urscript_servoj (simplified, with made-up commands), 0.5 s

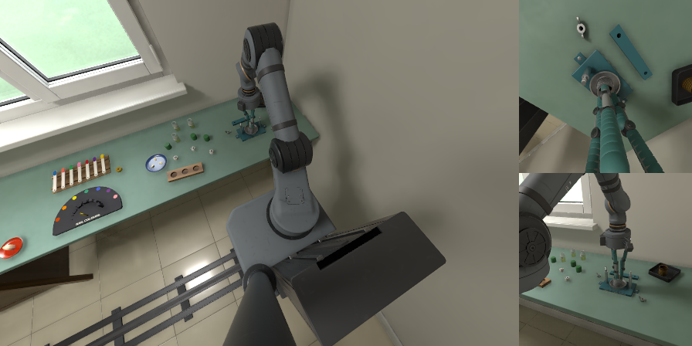R joints 24 -18 48 95 -11 43 -108, 602 -107 72, -1 0 -100, 100 0 -1, 15. Torso joints 768. Base. Camera -5 141 800, 39 -19 -90, -44 -90 0
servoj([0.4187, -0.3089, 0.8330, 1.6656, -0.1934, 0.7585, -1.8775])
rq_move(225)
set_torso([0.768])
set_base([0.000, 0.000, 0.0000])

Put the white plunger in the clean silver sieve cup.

servoj([0.4191, -0.3093, 0.8356, 1.6666, -0.1917, 0.7541, -1.8766])
rq_move(193)
